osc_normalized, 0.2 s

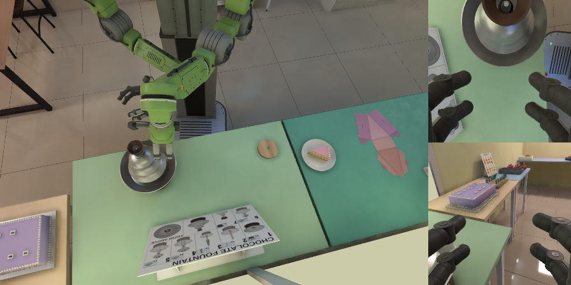R 330 -220 1009, 56 -81 -18, -82 -57 0, 70, tips 19 -43 146, 18 43 147, -18 42 146, -18 -43 147. L 524 -45 1107, 3 -11 -99, -100 -7 -3, 60, tips 19 38 147, 18 -38 146, -18 -38 146, -18 38 146. Base. Camera 829 100 1820, -40 2 -92, -1 100 3

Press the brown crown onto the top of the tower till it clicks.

done
